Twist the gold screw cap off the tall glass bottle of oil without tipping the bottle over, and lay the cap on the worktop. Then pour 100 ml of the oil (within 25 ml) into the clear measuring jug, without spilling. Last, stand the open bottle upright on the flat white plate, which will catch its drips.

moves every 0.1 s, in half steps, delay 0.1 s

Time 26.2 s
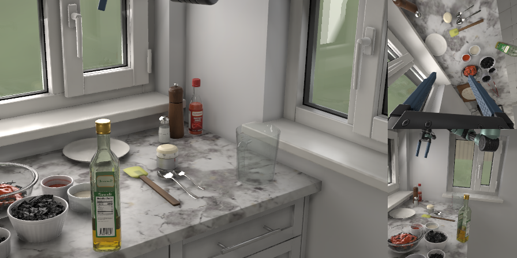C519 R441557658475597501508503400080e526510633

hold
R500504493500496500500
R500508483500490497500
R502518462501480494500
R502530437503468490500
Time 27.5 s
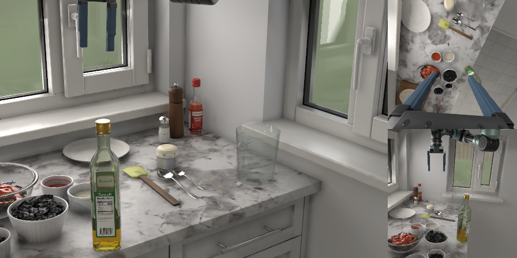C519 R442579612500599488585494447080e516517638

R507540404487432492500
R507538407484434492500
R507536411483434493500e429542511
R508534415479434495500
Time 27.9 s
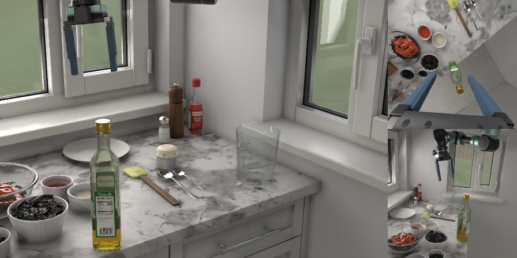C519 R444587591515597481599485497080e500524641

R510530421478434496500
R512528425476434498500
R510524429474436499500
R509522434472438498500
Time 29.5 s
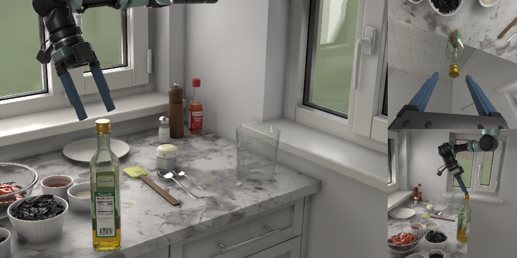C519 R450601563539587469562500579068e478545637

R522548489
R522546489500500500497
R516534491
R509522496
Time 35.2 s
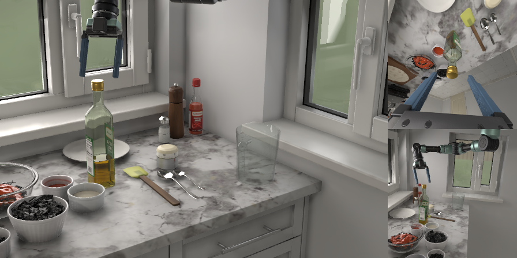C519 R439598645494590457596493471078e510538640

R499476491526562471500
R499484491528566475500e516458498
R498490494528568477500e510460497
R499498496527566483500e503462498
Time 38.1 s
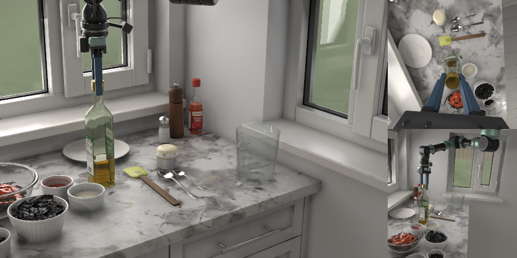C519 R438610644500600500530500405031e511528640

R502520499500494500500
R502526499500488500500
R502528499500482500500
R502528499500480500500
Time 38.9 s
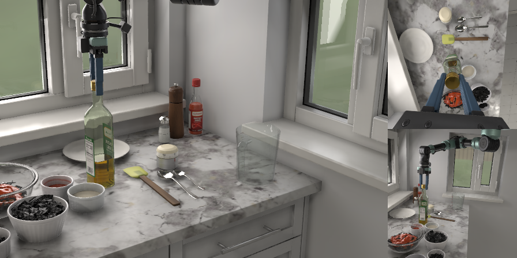C519 R437610644499600500542501409031e511529640

R504530499499406498500
R504530499499388498500
R503528500500394497500
R503530500500432497500
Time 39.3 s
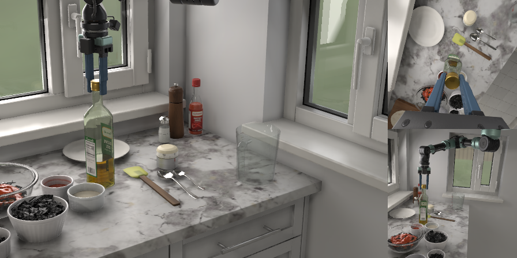C519 R438610643500600500592500460031e510528640

R503530500500474500500
hold
hold
R503516500
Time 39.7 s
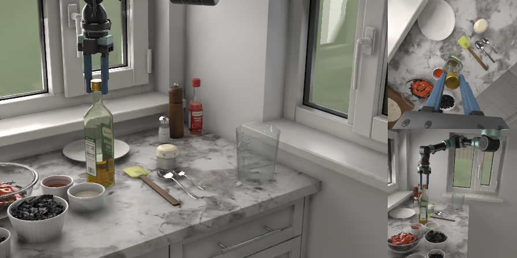C519 R438610643499600500595501470031e510527640

R503504500499494498500
R501500502499466498500
R503500500500436500500
R502500499500422500500
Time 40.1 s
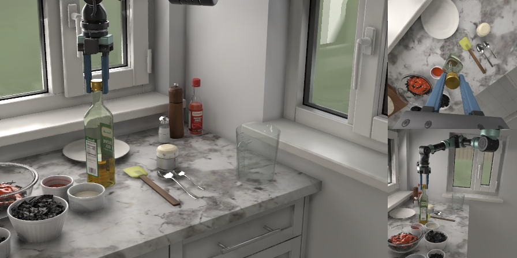C519 R438610644500600500600500495031e511527640

R502500499500424500514
R500500500500452500500
hold
R500500500500498500500
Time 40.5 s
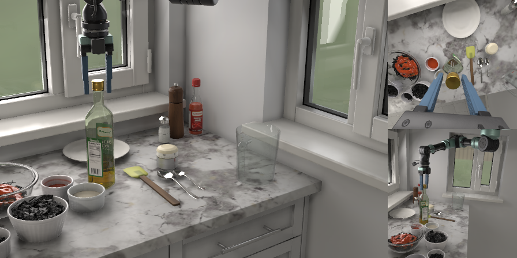C519 R438610643500600500595500531045e511527640

R500500500500502500500
R500492500500512500500
R498486501500522500500
R500482500500528500500
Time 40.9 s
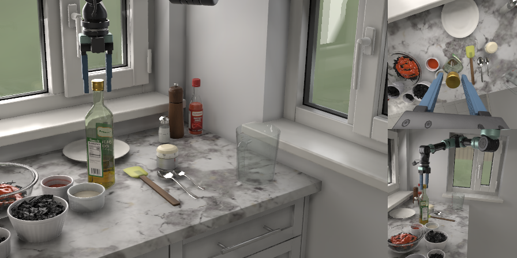C519 R438608643500600500597500523045e511526640

R500482500500526500500
R500490500500516500500
R500498500
hold
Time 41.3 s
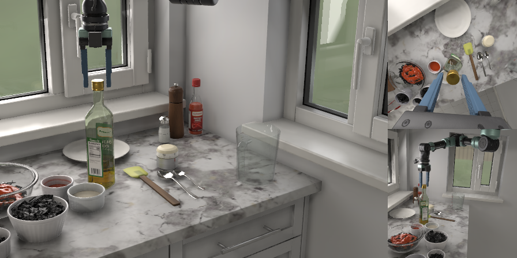C519 R438606643500600500599500510045e511525640

R500500500500500500460
R500500500500500500460
R500500500500500500460
R500502500500500500468
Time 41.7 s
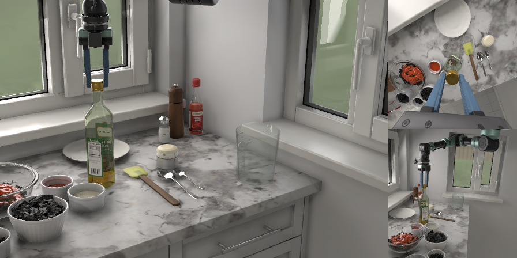C519 R438606643500600500599500510031e511525640

hold
R500504500
R500508500500492500500
R500508500500456500500
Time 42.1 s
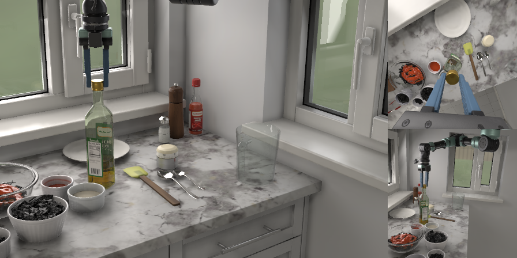C519 R438606643500600500599500512031e511525640

R500510500500416500500
R498510501500396500500
R498510501500392500500
R499510498500392500500
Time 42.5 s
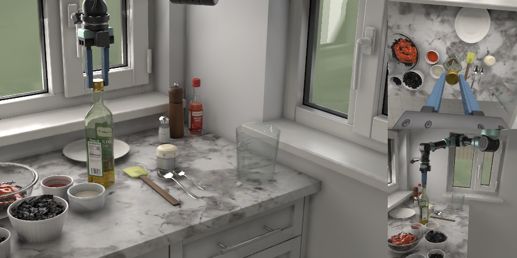C519 R438606644500600500568500573031e511525640

R499510498500392500500
R499510498500392500500
R499510498500392500500
R499510498500392500500
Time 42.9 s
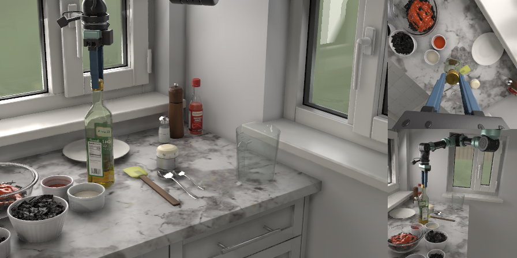C519 R438606644500600500495500600031e511524640

R499510498500392500500
R500510500498392501500
R500510500498392501500
R499510498498392501500
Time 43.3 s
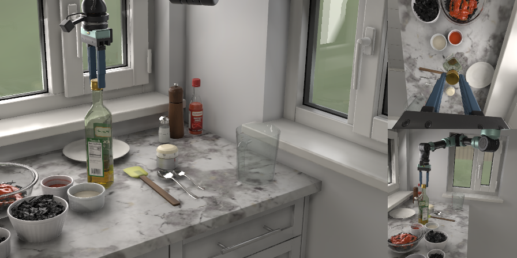C519 R438606644500600500425500566031e511525640

R500510497500392500500
R502510499500392500500
R502510499500392500500
R502510499499392498500
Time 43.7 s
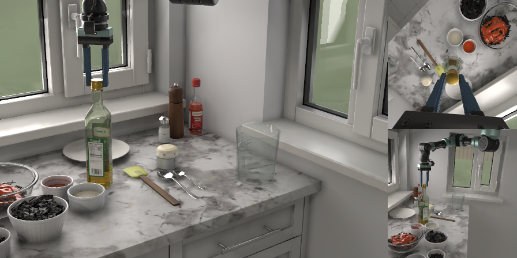C519 R438605644500600501400500492031e511525640

R502510499499392498500
R502510499499392498500
R502510499499392498500
R503510498499392498500
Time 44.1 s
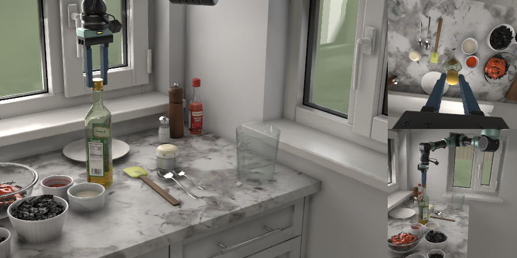C519 R438605644499600501437500423031e511525640

R503508498499398498500
R503500498499436498500
R502490499499476498500
R500476500
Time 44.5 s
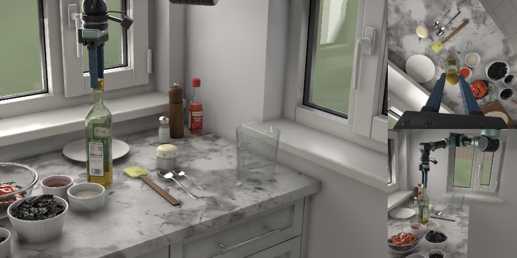C519 R438604644500600500480500402031e511524639

R500466500
R502464499
R500470500
R501482502
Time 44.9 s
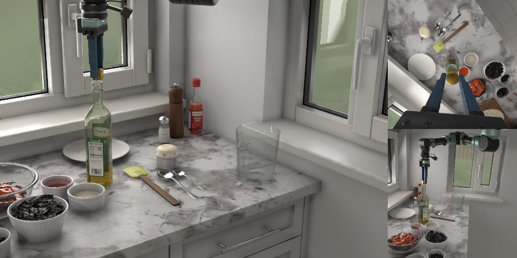C519 R438597643500600500480500402031e512520639

hold
hold
hold
hold
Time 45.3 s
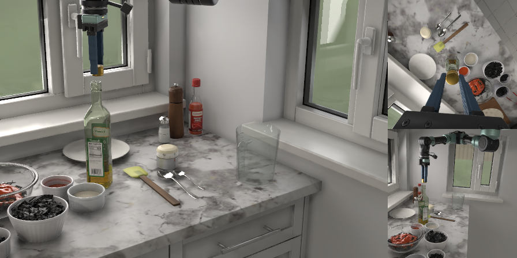C519 R438596644500600500480500402031e512520639

hold
hold
hold
hold
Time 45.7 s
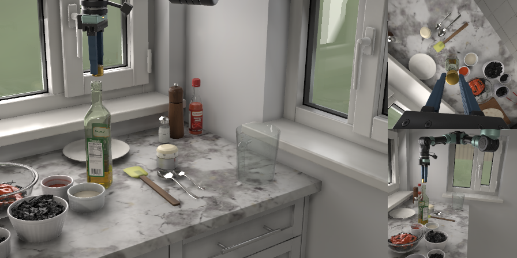C519 R438596644500600500480500402031e512520639

hold
R508500504500506500500
R519500509500514500500
R536500516500526500500
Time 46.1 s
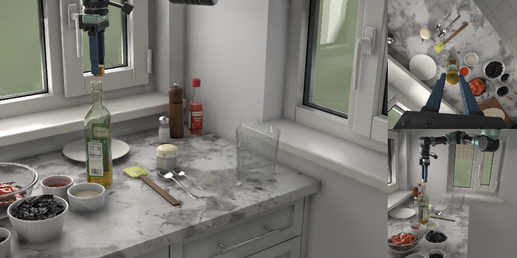C519 R440596644500600500475500403031e514520638

R554500523500538500500
R572500532500550500500
R586502537500560500500
R590510539500570500500
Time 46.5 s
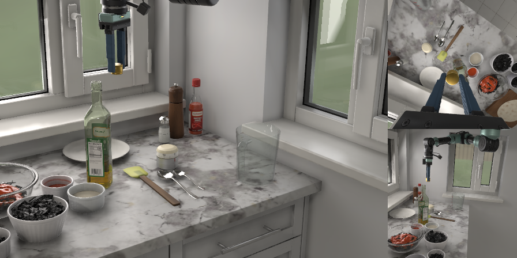C519 R455597651500600500442500418031e527519634

R587518538499576498500
R573534533499580498500
R559548527500582500500
R548556522502582499500
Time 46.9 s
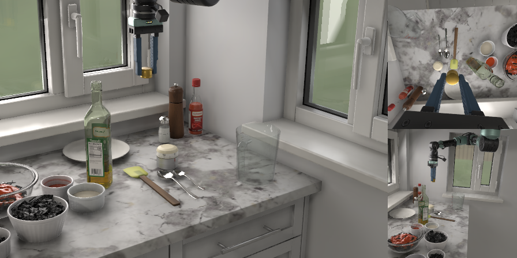C519 R471604658500600500406500466031e538521629

R544558520502582499500e520532490
R544560520500582500500e522538489
R543562518500582500500
R543562518500582500500
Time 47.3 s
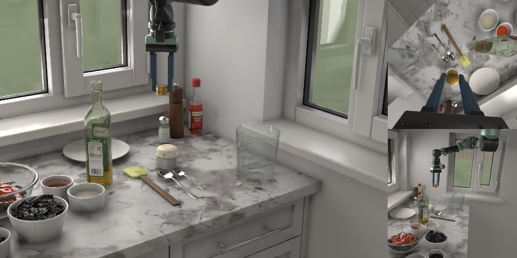C519 R481617663500600499404500527031e542528627

R541560520500582500500
R544560520502582499500
R544560520502582499500
R543560518500582500500
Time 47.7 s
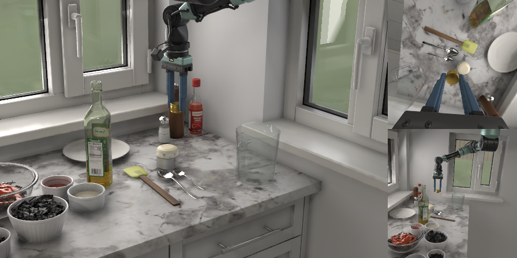C519 R490630667500600500438500578031e544536625

R543562518500582500500
R543560518502582499500
R541560520502582499500
R541560520501582502500e501546487
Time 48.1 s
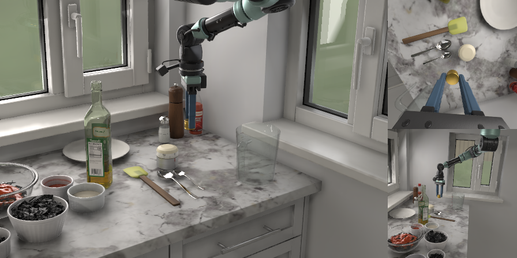C519 R500644671500600499496501600031e545545622

R540560518501578502500e498550487
R538562515502570499500e492550489
R529566513502558499500e484546494
R517576510500534500500
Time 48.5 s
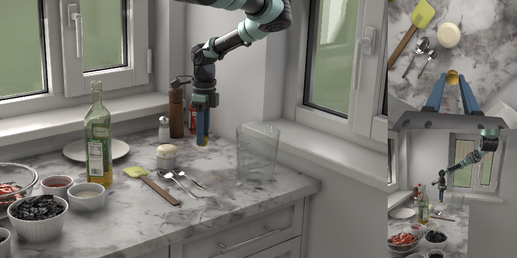C519 R508658675500600500547500588031e543556620

R508580504500514500500
R502564499
R500542500502500499500
R500526500
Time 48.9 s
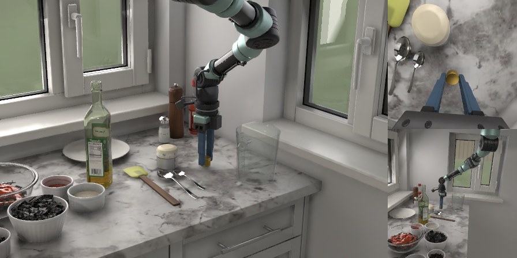C519 R509672675500600500553500585031e537564620

R500516500
R498508501
hold
hold
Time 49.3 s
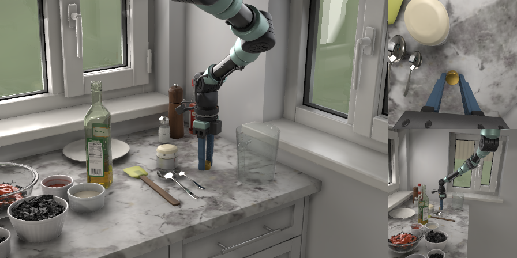C519 R509674675500600500552500585031e535566621

R500500500
hold
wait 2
R500500500500500500518
hold
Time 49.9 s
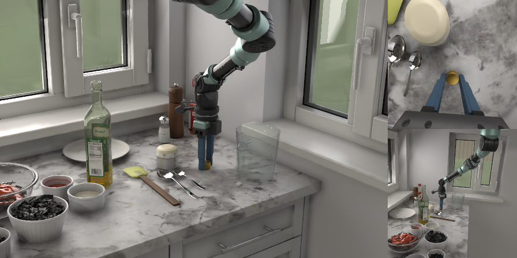C519 R509674675500600500552500585031e536566620

hold
hold
R500496500500500500509
R500484500
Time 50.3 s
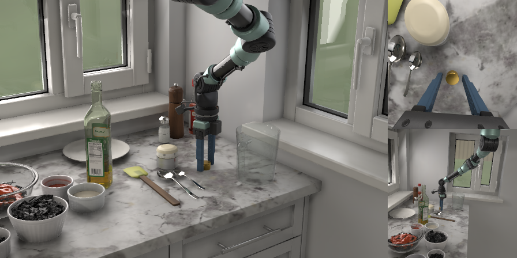C519 R509674675500600500552500585056e536565620

R497464500501498502517
R488440494503496508500
R470432482507494517508
R441446463516488533500
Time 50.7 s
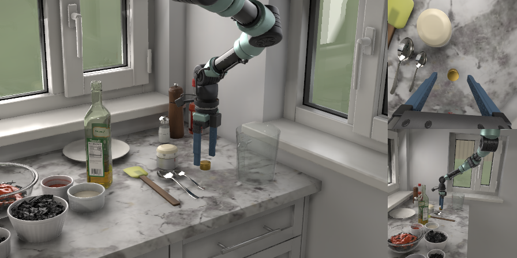C519 R507664674496600502551500586080e544559618

R417460449522482548500
R406466442523480555500
R405466440523480555500
R405464440521480556500
